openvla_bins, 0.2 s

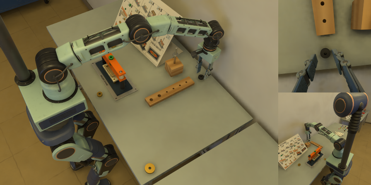R 324 -103 1449, 0 59 81, -63 -63 46, 44. Base. Camera 1168, -1 -59 -81

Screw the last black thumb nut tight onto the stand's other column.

128 134 139 128 128 128 81 128 128 128
